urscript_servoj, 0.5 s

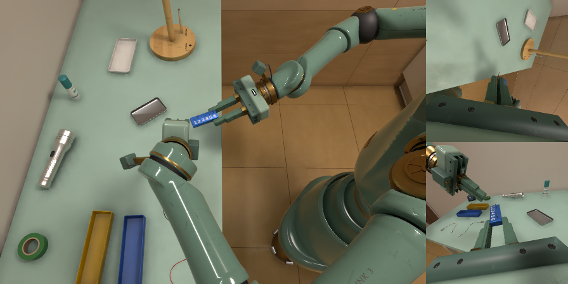R joints 70 -1 -86 87 11 -30 -114, 485 260 137, 43 88 -20, 90 -44 1, 23. L joints 59 86 -50 108 -87 62 34, 498 369 171, 47 -51 -73, 42 -60 68, 4. Torso joints 302. Camera 232 554 748, 31 -34 -89, -75 -66 -1
servoj([1.2176, -0.0116, -1.5022, 1.5134, 0.1935, -0.5251, -1.9816]) # right
rq_move(201) # right
servoj([1.0298, 1.4939, -0.8706, 1.8839, -1.5198, 1.0852, 0.5987]) # left
rq_move(246) # left
set_torso([0.302])

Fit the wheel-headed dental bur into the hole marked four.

servoj([1.2168, -0.0118, -1.5015, 1.5138, 0.1926, -0.5259, -1.9814]) # right
rq_move(255) # right
servoj([0.9244, 1.6427, -0.9456, 1.9758, -0.9144, 0.6678, 0.9224]) # left
rq_move(255) # left
